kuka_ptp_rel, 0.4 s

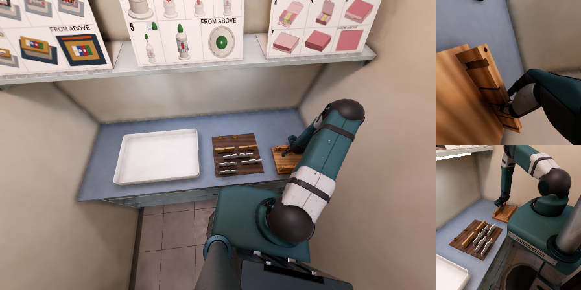R joints 23 67 104 -36 -48, 566 -231 73, 8 -51 -85, 97 23 -5, 6, tips 16 31 125, 16 60 125, 7 45 63. Torso joints 870. Base. Camera 4 185 964, 47 9 -88, 18 -98 0

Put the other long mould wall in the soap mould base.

PTP_REL {A1 0.01, A2 0.12, A3 -0.07, A4 -0.06, A5 0.00}
GRIP(10.1)
SET_thumb({thumb_x -1.1, thumb_y -21.4, thumb_z 6.0})
SET_index({index_x -3.5, index_y 19.9, index_z 6.8})
